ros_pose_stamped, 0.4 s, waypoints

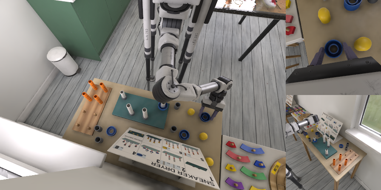R 566 285 23, 57 -10 -82, -17 -98 0, 60. Base. Camera 853 -4 815, -41 -13 -90, -19 98 -6
pose: {position: {x: 0.5657, y: 0.2848, z: 0.0231}, orientation: {x: 0.950, y: -0.083, z: 0.300, w: 0.026}}
gripper: {position: 0.0603}
base: {forward: 0.0000, left: 0.0000, turn_left: 0.000}

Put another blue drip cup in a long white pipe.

pose: {position: {x: 0.5660, y: 0.2851, z: 0.0212}, orientation: {x: 0.950, y: -0.083, z: 0.300, w: 0.026}}
gripper: {position: 0.0421}
base: {forward: 0.0001, left: 0.0000, turn_left: 0.000}
